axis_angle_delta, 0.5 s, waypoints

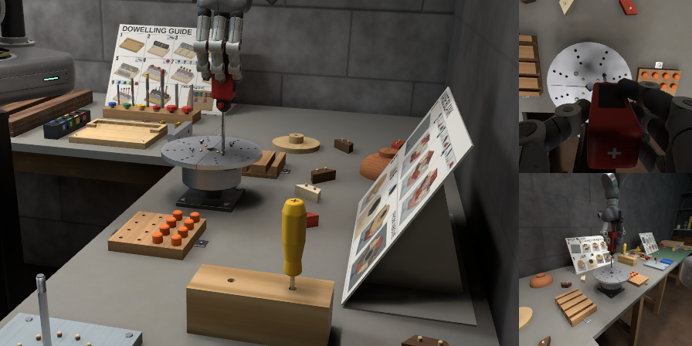R 484 263 285, 2 -4 -100, 43 -90 4, 36, tips 0 -27 175, 30 21 176, 0 33 178, -30 21 176. Camera 1241 -630 478, -57 76 -33, 80 61 3

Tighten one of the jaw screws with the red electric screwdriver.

position: 0.0 -0.1 -0.8; rotation: -0.74 0.67 -0.07 0.4; gripper: 2.2; thumb: 0.0 0.7 -0.1; index: 0.0 0.2 0.0; middle: 0.0 -1.6 -0.4; ring: 0.0 0.1 0.1
